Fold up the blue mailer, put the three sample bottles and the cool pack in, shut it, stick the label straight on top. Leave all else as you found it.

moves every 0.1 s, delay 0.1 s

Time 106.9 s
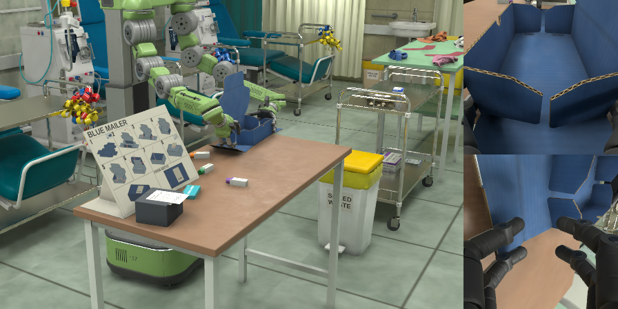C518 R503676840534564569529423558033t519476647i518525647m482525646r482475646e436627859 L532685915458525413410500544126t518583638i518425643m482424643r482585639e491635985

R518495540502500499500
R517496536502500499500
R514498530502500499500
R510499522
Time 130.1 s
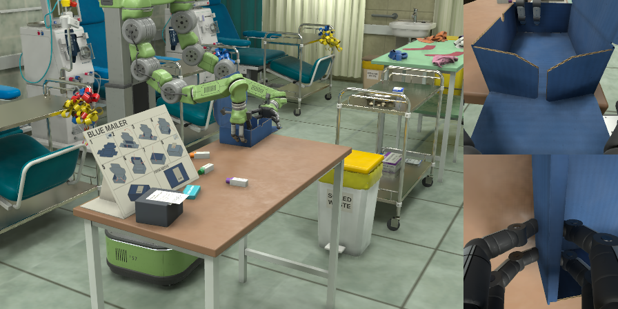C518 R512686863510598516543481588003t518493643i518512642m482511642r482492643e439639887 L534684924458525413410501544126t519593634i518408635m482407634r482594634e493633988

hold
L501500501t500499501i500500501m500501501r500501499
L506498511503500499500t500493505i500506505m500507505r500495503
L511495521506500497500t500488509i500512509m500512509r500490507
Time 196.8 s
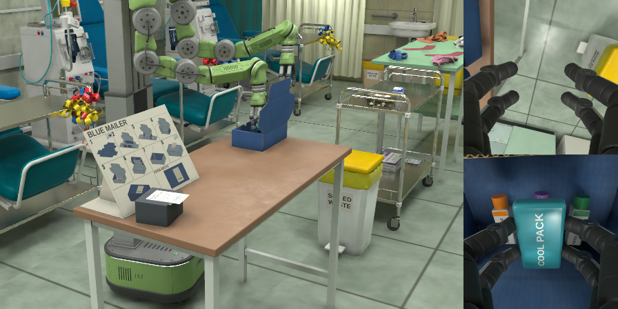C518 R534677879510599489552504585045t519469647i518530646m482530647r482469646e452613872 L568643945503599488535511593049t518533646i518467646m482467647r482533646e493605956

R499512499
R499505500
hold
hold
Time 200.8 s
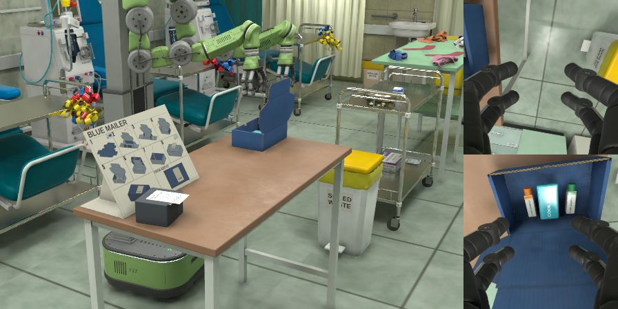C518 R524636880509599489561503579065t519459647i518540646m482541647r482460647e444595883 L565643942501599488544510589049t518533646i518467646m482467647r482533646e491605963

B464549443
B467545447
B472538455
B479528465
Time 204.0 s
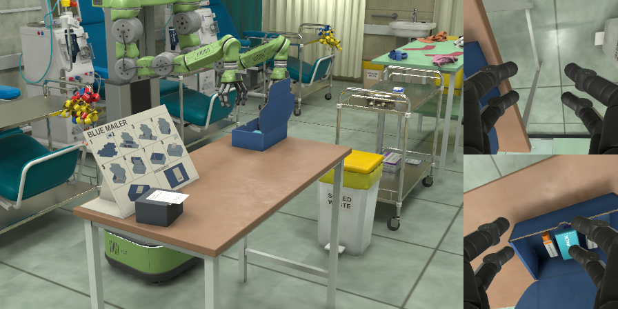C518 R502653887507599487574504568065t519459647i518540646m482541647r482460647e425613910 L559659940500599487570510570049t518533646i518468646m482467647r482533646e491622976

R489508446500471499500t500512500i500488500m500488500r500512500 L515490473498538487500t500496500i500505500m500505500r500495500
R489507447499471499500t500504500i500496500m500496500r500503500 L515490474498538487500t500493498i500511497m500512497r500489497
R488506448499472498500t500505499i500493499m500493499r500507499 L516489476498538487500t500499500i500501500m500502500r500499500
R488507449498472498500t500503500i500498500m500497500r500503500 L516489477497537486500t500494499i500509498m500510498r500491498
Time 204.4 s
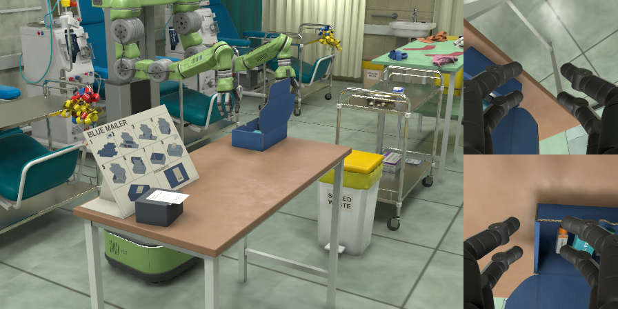C518 R498657864513599492540502592042t519471647i518530647m482530647r482471647e424618900 L566655928509598481597495522038t518527646i518474646m482473646r482526646e496623971

R489507448498471497500t500503499i500497499m500497499r500504499 L516490476497537486500t500502501i500496501m500496501r500504501
R489507448497471497500t500506499i500491498m500491498r500509498 L516491475497538487500i500497501r500503501
R489507447496471496500t500501500i500499500m500498500r500502500 L516491476498536488500t500503501
R492506448495470495500t500505499i500494499m500493499r500507499 L510493486499522492500i500497501
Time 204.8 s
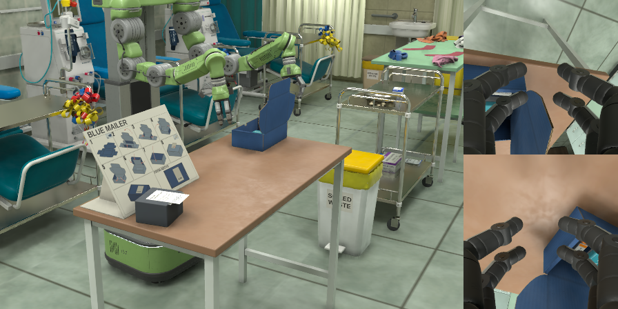C518 R494660842519598497499503600035t519475646i518526646m482525646r482475646e423621889 L574651917514595471592477468034t518526646i518476646m482476646r482524646e502623967

R499502451494468495500t500498501i500502501m500503501r500497501 L502497495499508496500
R518494467493466494500i500502501
R536486485492467494500
R547481500492470494500
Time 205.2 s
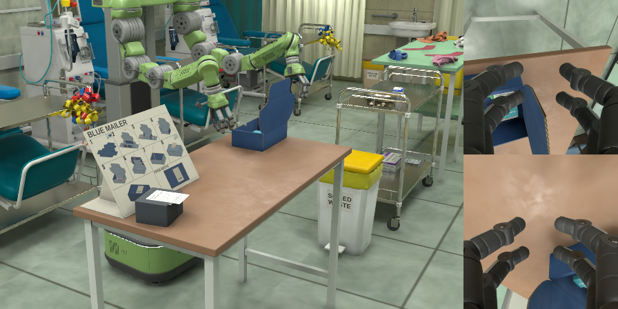C518 R495661822526597501455511588031t519476646i518523646m482523646r482477646e426619876 L576650913515593467582470451038t518527647i518473647m482473646r482526646e504622966

R550480507492473494500 L500499502
R551479509491474494500
R547480509492476494500
R529487507495485496500
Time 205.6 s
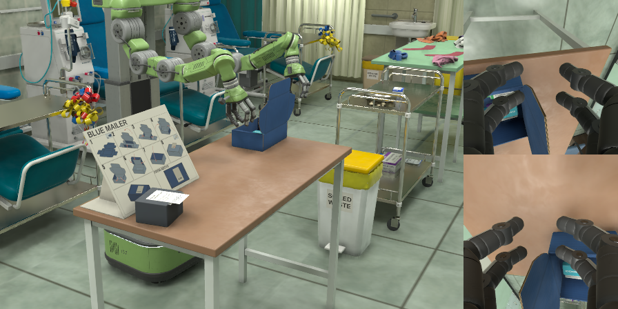C518 R516653822533594503424525561034t519475647i518525646m482525646r482475646e438610871 L577650913515593467582470451038t518527647i518473647m482473646r482526646e504622966

R510495504
R501498503499499499500
hold
hold
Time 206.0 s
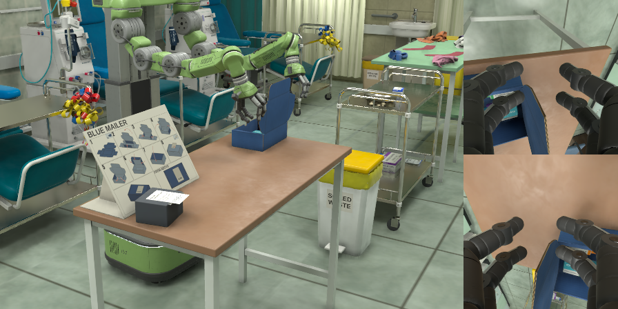C518 R523650823536593503418530549034t519475647i518525646m482525646r482475646e442606870 L577650913515593467582470451038t518527647i518473647m482473646r482526646e504622966

hold
R500500502 L499500501
R500500503
hold
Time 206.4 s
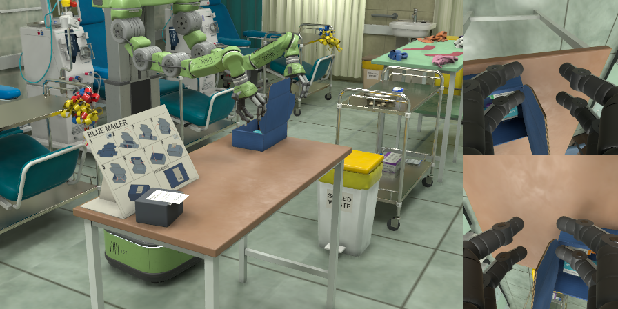C518 R524650824536593503418530549034t519475647i518525646m482525646r482475646e442606871 L577650913515593467582470451038t518527647i518473647m482473646r482526646e504622966

hold
hold
R505498513t500505500i500495500m500496500r500504500 L491499490t500495500i500505500m500505500r500495500
R511498525 L483499478500499501500
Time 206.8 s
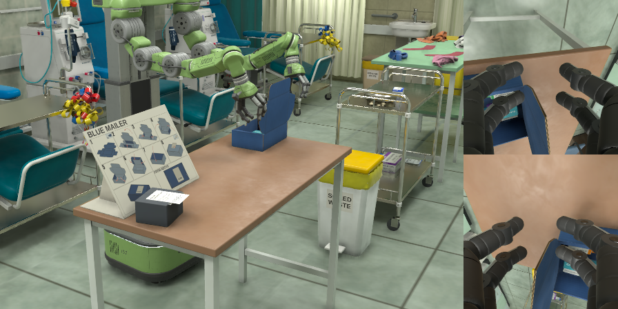C518 R524650824536593503418530549034t519475647i518525646m482525646r482475646e442606871 L576650913515593467582470451038t518527647i518473647m482473646r482526646e504622966

R514498530t500505500m500496500r500504500 L480499471t500495500i500505500
R514499527t500505500i500495500m500496500r500504500 L482498473t500495500i500505500m500505500r500495500
R509499518t500505500i500495500m500496500r500504500 L488499482t500495500i500505500m500504500r500495500
R503500508t500505500m500496500r500504500 L494499493t500495500i500505500m500505500
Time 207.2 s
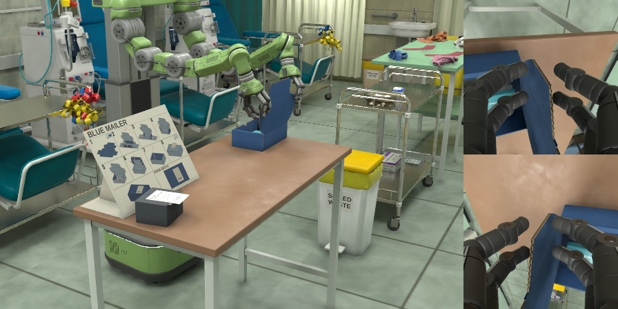C518 R530650836536593503418530549021t519481647i518519646m482520646r482480646e445607876 L569650902514593468583471452025t518520647i518479647m482479646r482521646e500622961

R500499503t500505500i500495500m500496500r500504500 L498499499t500495500i500505500m500505500r500495500
R499499502t500505500i500495500m500496500r500504500 L499499500t500495500i500505500m500505500r500495500
R499499502t500505500i500495500m500496500r500504500 L498499500t500495500i500505500m500505500
Rt500505500i500495500m500496500r500504500 L498499499t500495500i500505500m500505500r500495500
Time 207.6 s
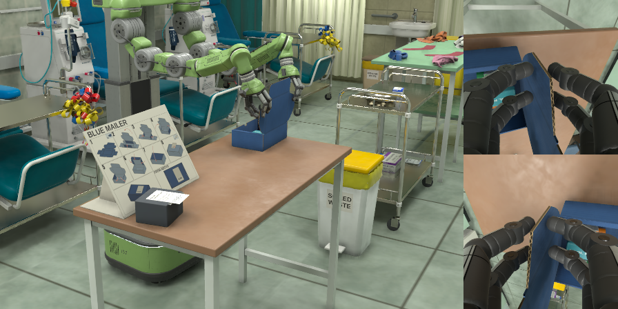C518 R531650837536593503418530549010t519488647i518514647m482516646r482485646e446608877 L569650900514593467583471452013t518514647i518485647m482485646r482515646e500621960

Rt500505500i500495500m500496500r500504500 Lt500495500i500505500m500505500r500495500
Rt500505500i500495500m500496500r500504500 Lt500495500i500505500m500505500r500495500
Rt500505500i500498500m500496500r500504500 Lt500495500i500505500m500505500r500495500
Rt500500499i500500499m500496500r500505500 Lt500495500i500501500m500505500r500499500
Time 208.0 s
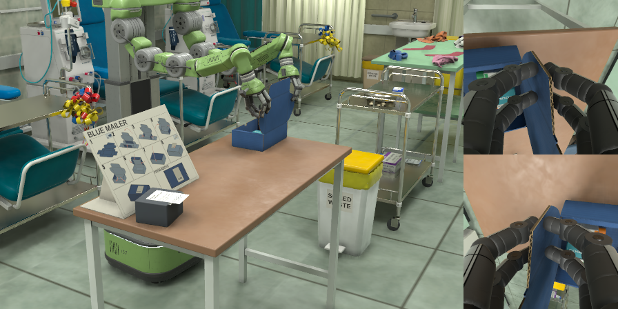C518 R531650837536593503418530549001t519492647i518510647m482511646r482489647e446607878 L568650900514593467583471452003t518508647i518490647m482490647r482511647e500621960

Ri500500499m500496500r500505500 Lt500501500m500505500
Rm500496500r500499500 Lt500497498i500507497m500504498r500495498
R498500501m500495500 Lt500493496i500513494m500508495r500489495
Rt500503499i500495498m500497498r500506497 Lt500489495i500516493m500512493r500484493
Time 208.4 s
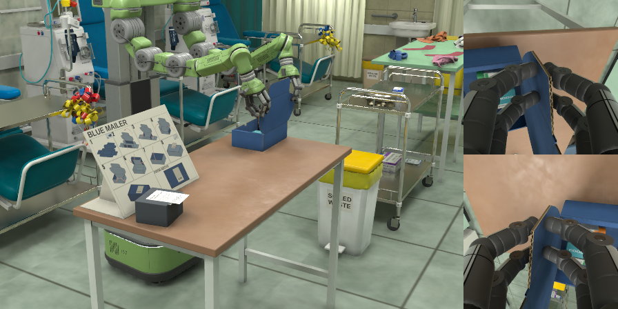C518 R531650837536593503418530549003t519492646i518511647m482508647r482490647e446607877 L568650900514593467583471452001t518508647i518491647m482493647r482510647e500621960

R498500500t500507497i500490496m500493496r500513495
Rt500510496i500486494m500488494r500518493
Rm500488494r500516494
Rm500487494r500514494 Lr500487494
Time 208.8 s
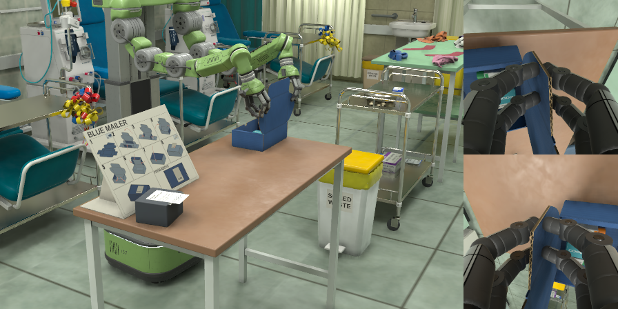C518 R531650837536593503418530549000t519494646i518509646m482507646r482492646e446608877 L568650900514594467583471452000t518507646i518492646m482493646r482508646e500621960

R495499503501507502500 L495499503501492501500
R488499508504522505500 L487498505503478505500
R485499511506533506500 L483498505503468508500e491503494
R487499512506536505500 L483499503502464508500
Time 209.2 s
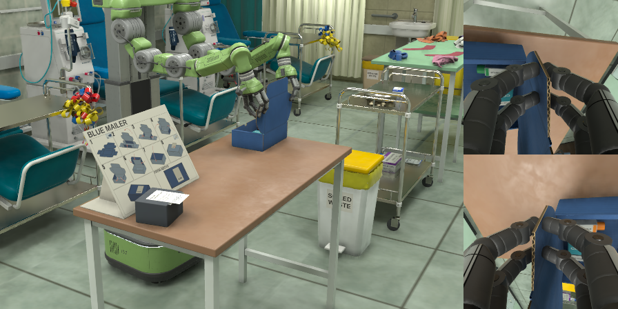C518 R528650839532595500429524566000t519493646i518508646m482507646r482493646e445608879 L565650901516595473592476470000t518507646i518492646m482493646r482507646e498622960

R492499512506537505500 L486499501500463508500
R495499513507538504500 L487499498499462508500
R496499514507538502500 L487499497498462507500i500513494m500514494r500490495
R497500514507537500500 L486500496497463506500
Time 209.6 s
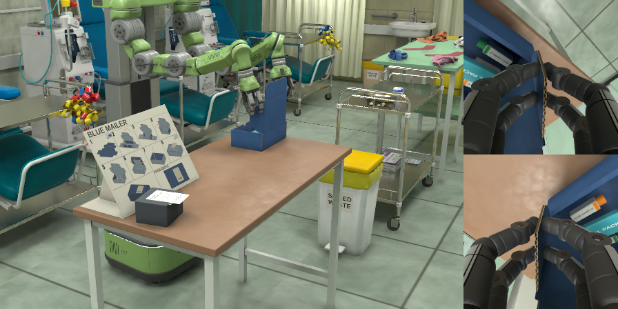C518 R525650843524597493473513595000t519493646i518508646m482507646r482493646e444608884 L560650902517597482597487522000t518507646i518493646m482492646r482507646e494621957

R497501515508538498500e500504509 L485500495495462505500
R498501516508538495500e496507509 L485501494493462504500e495500498
R498502516505537493500t500509496r500511495 L485502494491463501500
R497504517502536491500 L484504495490465496500
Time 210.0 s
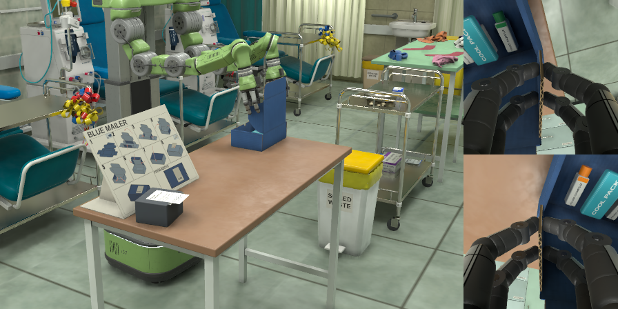C518 R524650849523597490528503596000t519494646i518508646m482508646r482493646e443609888 L554650900520597485571497571000t518506646i518492646m482492646r482507645e490621956

R494507517498531487500 L482507498489470491500
R490511517495524482500 L481510501487476487500
R487515516492516478500 L480515505485484483500
R484518514490510476500 L480518507484490479500
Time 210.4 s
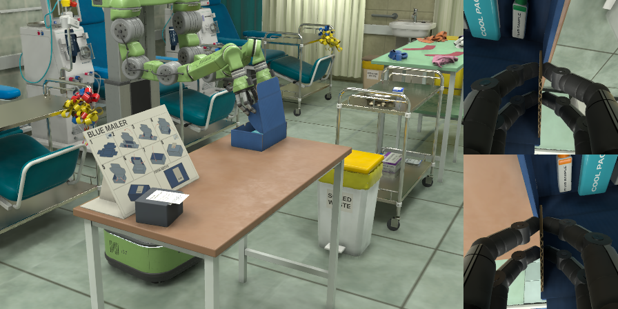C518 R521653855537589474564496577000t519494646i518508646m482508646r482493646e433620898 L547653899540589480537504593000t518506646i518492646m482493646r482507645e478631961

R484521512488504476500 L482521509485496477500
R485523509486500476500 L485523510487500476500
R486523506483494480500 L489523511491506476500
R486521501479488486500 L492521512497512475500
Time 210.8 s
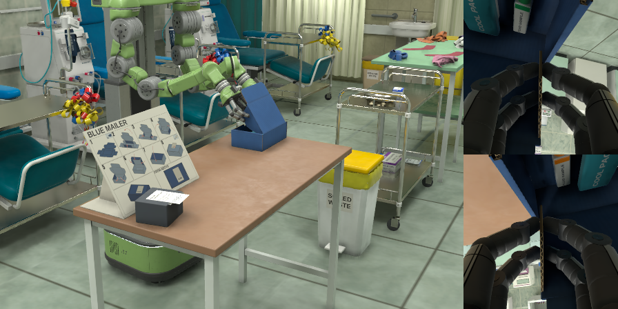C518 R515661860562566458565487575000t519494646i518508646m482508646r482494646e410640909 L541661902567566466536512593000t518506646i518492646m482493646r482507645e459648978

R490516499482488491500 L495516510501512480500
R495508499490493496500 L498508506502507489500m500514493r500491496
R498502500
Rm500485493r500510496
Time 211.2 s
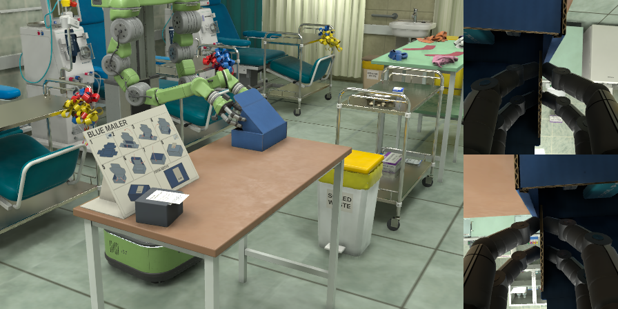C518 R513665859574550455553497585000t519494646i518508646m482508646r482494646e395647914 L540665905575550456549502587000t518506646i518492647m482493646r482507645e449654992

hold
Rt500504498i500494497m500493497r500505498
R499500500499499500500t500501500i500499500m500500501r500501500
R498500500498499500500t500499500i500501500m500501500r500499500
R498500500498499501500t500498500i500502500m500502500r500498500
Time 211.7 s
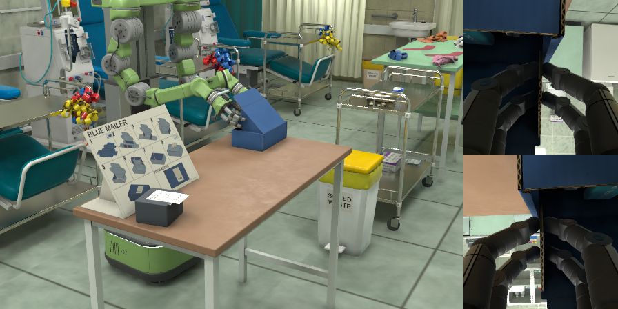C518 R512665859574550455552498585000t519493646i518509646m482509647r482493646e395648914 L540665905575550457549502587000t518506646i518492647m482493646r482507645e449654992

Rt500498499m500502499r500498499
R499500500499499501500t500498500i500503500m500502500r500497500
R493496504t500491500i500508500m500508500r500492500
R482488511t500490500i500507500r500492501
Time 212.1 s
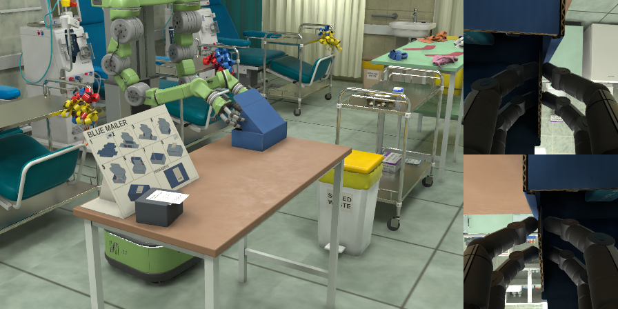C518 R512666859574550455551501586005t519490646i518511646m482511647r482490646e394648914 L540665905575550457549502587000t518506646i518492647m482493646r482507645e448654992

R474481516t500493500 L499500500
R472480517r500496500 Lt500490495r500492497
R477478519504495500500r500498500
R483473522512487500500
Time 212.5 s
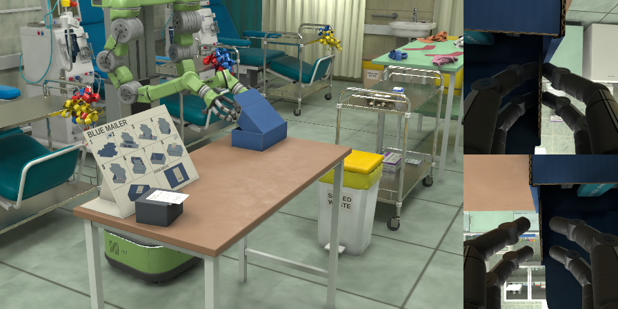C518 R501659866574551456550500586019t519482646i518517646m482518647r482483646e386647918 L540665905575550457549502587000t518506646i518492647m482493646r482507646e449654992

R489469525518481501500
R494466528521478501500
R499466530521477500500
R504467531520477500500
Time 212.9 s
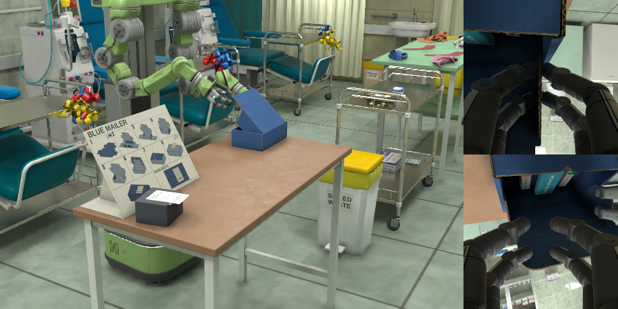C518 R498646878581558491526477594020t519482646i518518646m482518647r482482646e385642918 L540665905575550457549502587000t518506646i518492647m482493646r482507646e449654992

R513470532515482500500
R527476533508491500500
R535485529503497500500
R535494521
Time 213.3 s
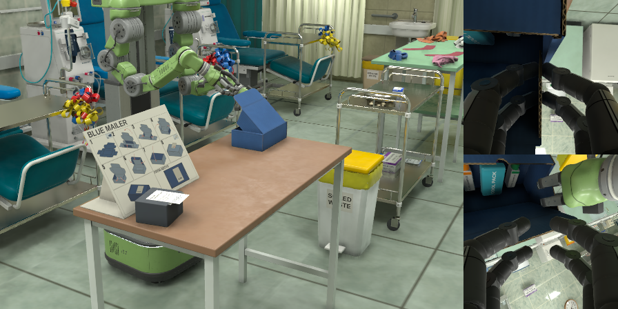C518 R506635892580557518508461592020t519482646i518518646m482518647r482482646e394637913 L540665905575550457549502587000t518506646i518492647m482493646r482507646e449654992

R529504509
R522512498
R514513493
R506507495
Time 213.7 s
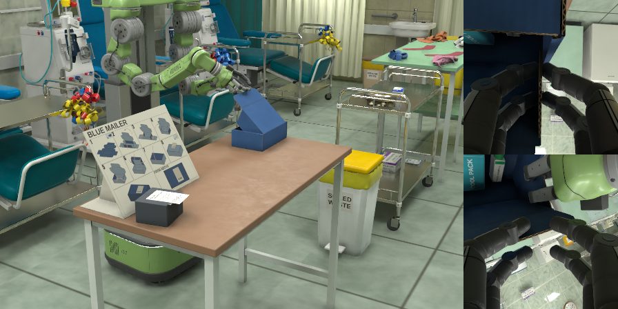C518 R517638894580557518507460591020t519482646i518518646m482518647r482482646e403636910 L540665905575550457549502587000t518506646i518492647m482493646r482507646e449654992

hold
hold
R499500501 L500500501500501500500t500493497i500511495m500511495r500494498
L501500501501502499500t500498499i500504498m500504498r500498499
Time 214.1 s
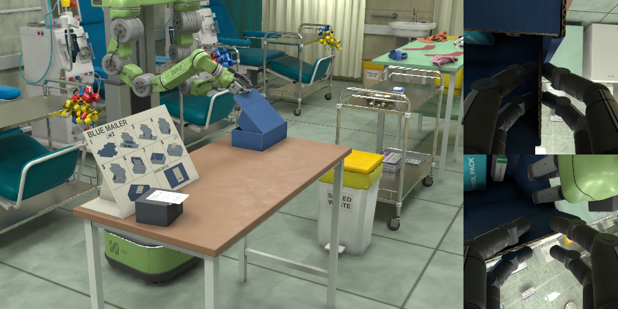C518 R518639894580557518507460591020t519482646i518518646m482518647r482482646e404636910 L540665905575550456549502587000t518506646i518492647m482493646r482507646e449654992

R499500502 L502500501501502499500t500501500i500499500m500499500r500501500
R499500502 L502500501501502499500t500501500m500499500r500501500
R499501501 L502500501501502499500t500502500i500498500m500498500r500502500
R499501501500500499500 L500499502501502499500t500502500i500497500m500498500r500503500
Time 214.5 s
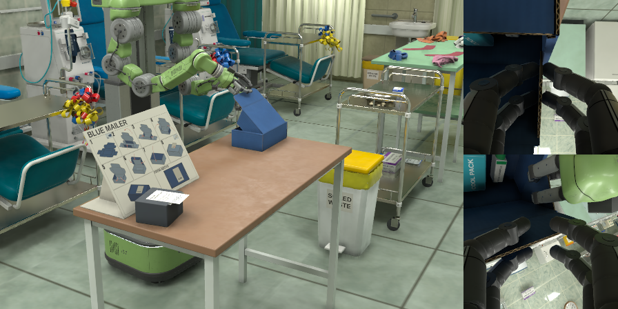C518 R518639894580557518507460591020t519482646i518518646m482518647r482482646e404636910 L540665905574550455552500585001t518508646i518491647m482491646r482508646e448654993

L490493507501502500500t500506500i500494500m500495500r500506500
R499500501 L479485513i500495500m500494500
L473481517m500496500r500504501
R498500502499501499500 L477481520t500502500
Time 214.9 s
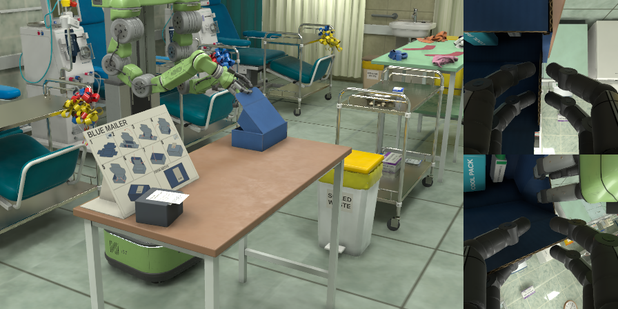C518 R518640894581556518507460591020t519482646i518518646m482518647r482482646e403637910 L535662909573550454554499584012t518513646i518486647m482486646r482513646e446653996

L493486528
R499500502 L511491536
R500501501 L528496536
R499502502 L539498531500500500500
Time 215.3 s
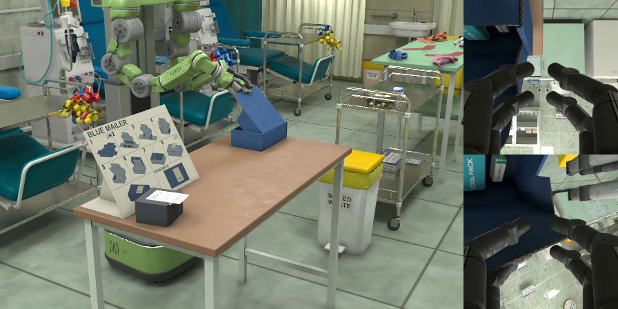C518 R518640895581556517507461592020t519482646i518518646m482518647r482482646e402637911 L535657922573550454554499584014t518515646i518485647m482485646r482515647e440652999

R495507503499500499500 L546500521504504502500
R491513506499500498500 L547503510508510505500
R489517507499500498500 L542505495513518508500
R489518507499500498500 L536506483518524510500
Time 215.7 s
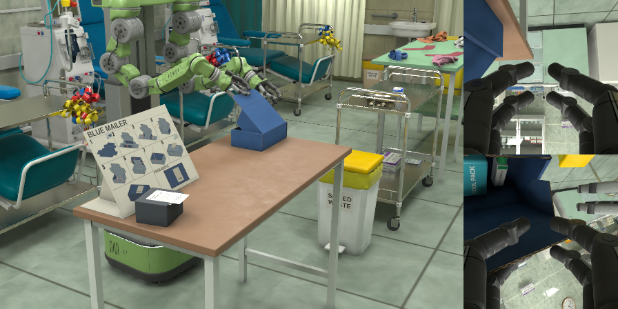C518 R516643896582554516507462592020t519482646i518518646m482518647r482482646e399639912 L554658928565558451563496578014t518515646i518485647m482485646r482515647e447652995

R490518507499500498500 L533506476520527512500
R490518507499500498500r500499501 L532506474520527511500
R489518507499500498500 L528505468520529506500
R489518507499499498500 L522504461520531500500
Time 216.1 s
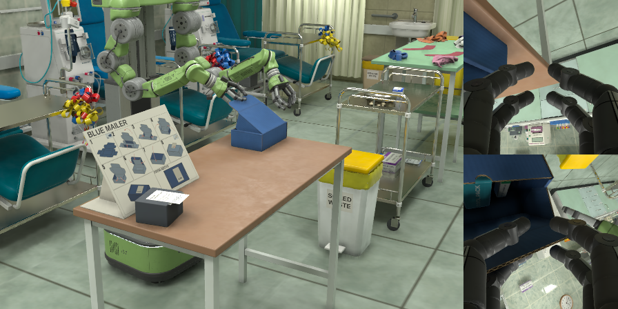C518 R512651899584552515506464593020t519482646i518518646m482518647r482483646e392642915 L568662918535580451589489545014t518515646i518485647m482485646r482515647e478642981

R489517507499499498500 L515502454518533492500
R490517506 L509501449516534486500
R491517505500500499500 L505502446515534484500
R493517504 L501502446514532484500
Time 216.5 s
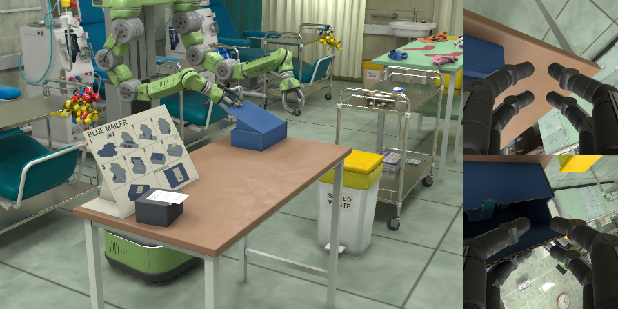C518 R508658901585551515505465593020t519482646i518518646m482518647r482481647e385644918 L574664898523588459596472492014t518515646i518485647m482485646r482515647e495629966

R495517503 L490507449510527487500
R496517503 L480511452508521492500
R495517503 L474515455506517494500
R495517503 L473515459505514495500
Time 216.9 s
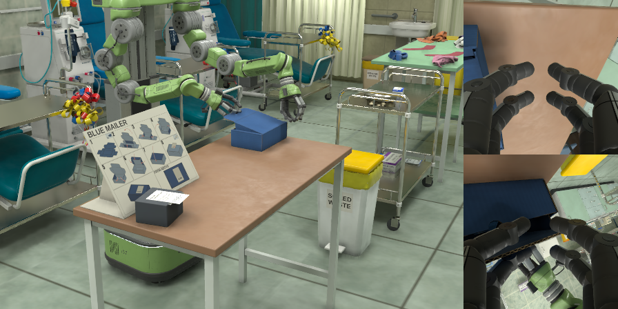C518 R506665902585550515505465593020t519482646i518518646m482518647r482481647e381646919 L569667877522591464580463454014t518515646i518485647m482485646r482515647e498620952

R495517503r500501499 L478517472503509497500
R496517503 L486515484501504499500e496501491
R497517502 L492512495e497505498
R499515501r500499500 L496506500e498504501
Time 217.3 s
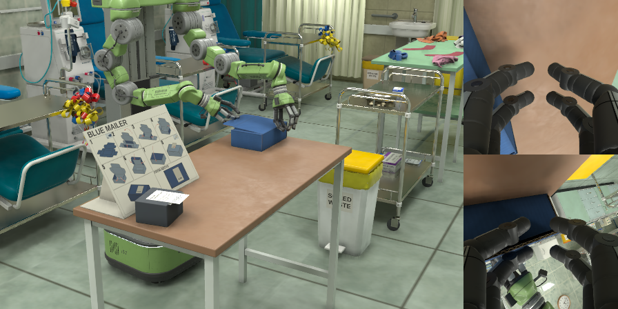C518 R505673903585550515505465593020t519482646i518518646m482518647r482483646e379648920 L562674866520592466573462443014t518515646i518485647m482485646r482515647e496618944

R501514500 Le499502502
R501515500 L499501502
R503516499499500499500r500497501
R506517498498500497500r500496502
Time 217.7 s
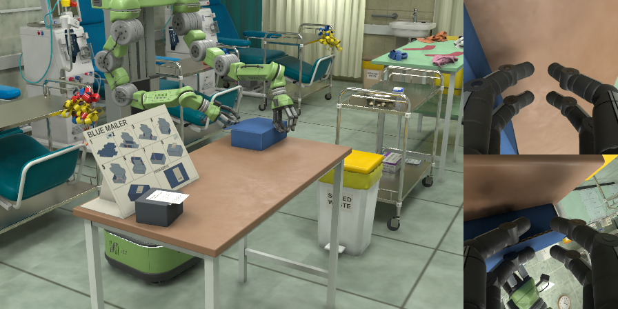C518 R505678903586550514505465594020t519482646i518518646m482518647r482485645e379650920 L561675866521591465573462444014t518515646i518485647m482485646r482515647e495619944

R507518498498500497500r500494503
R506517498498500497500
R504511499r500492503
Rr500491504
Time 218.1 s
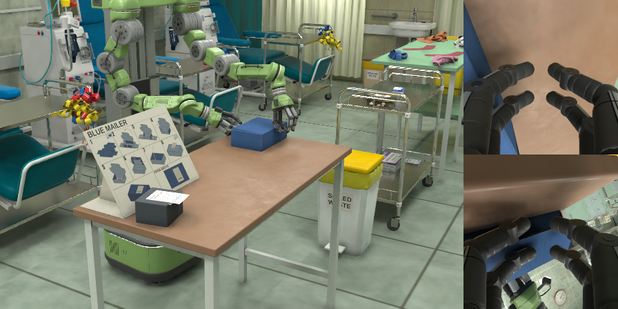C518 R508684901588545512503468595020t519482646i518518646m482518647r482487645e380652920 L561675866521592465573462444014t518515646i518485647m482485646r482515647e495619944

R501502500r500489504
Rr500488504
hold
R500500500r500487504
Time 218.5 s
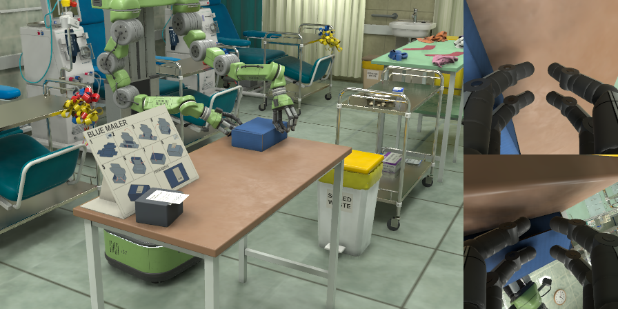C518 R508685901588545512503468595020t519482646i518518646m482518647r482486645e380652920 L561675866521591465573462444014t518515646i518485647m482485646r482515647e495619944

R500494498500499500500r500486504
R501488496r500486504 L498499501
R502483495499500499500r500487503
R502481496499500499500r500489502 L497500502m500498501
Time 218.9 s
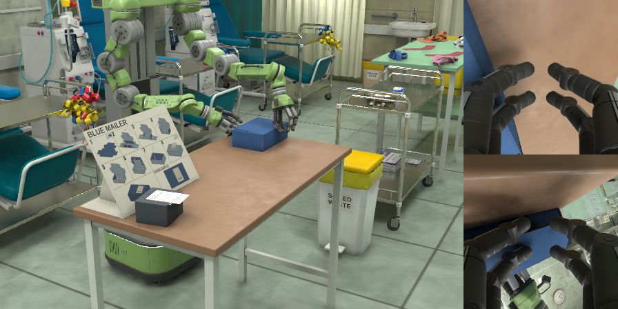C518 R508682900588545513502468595020t519482646i518518646m482518647r482481648e380652920 L561675866521591465573462444014t518515646i518485647m482487646r482515647e495619944

R502480497r500491501 L497500502m500497501
R503479497r500493501 L497500502
R505480497r500494501 Lm500495501
R506481497t499498502r500495501 Li500497501m500494502
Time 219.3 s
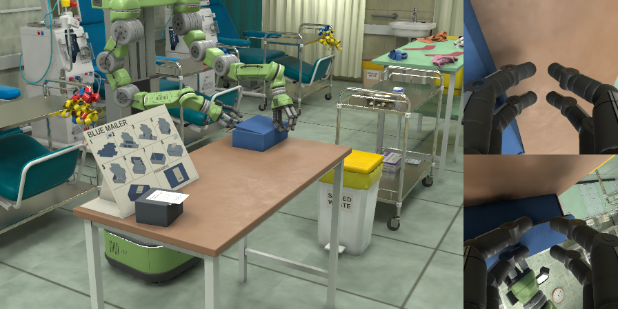C518 R508675899588545513502469595018t519484645i518518646m482518647r482478648e381651920 L561675867521591465573462444012t518515646i518487646m482488646r482515647e495620945

R505486498t498497502r500496500 Lm500493502
Rt498496502r500497500 Li500496501
Lm500492502
Rt499495502r500498501 Li500496500
R503496499t499494502r500499501 Li500495501m500491502
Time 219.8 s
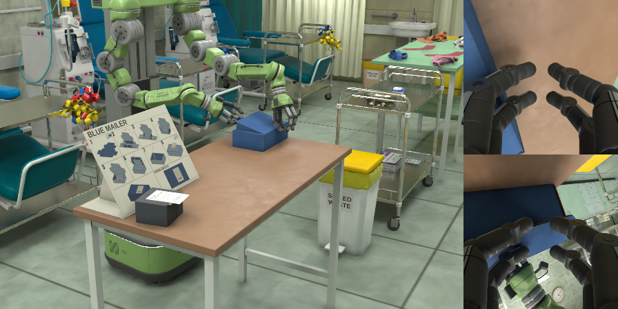C518 R509671899588545513502469595017t519485646i518518646m482518647r482478647e382650919 L561675866521591465573462444012t518515646i518487646m482488646r482515647e495620944

R506490497500499499500
R509483495t499493502r500500501 Li500494501m500490502
R511480493500499499500r500500501
R512481493t499493502e516494494 Lm500490502
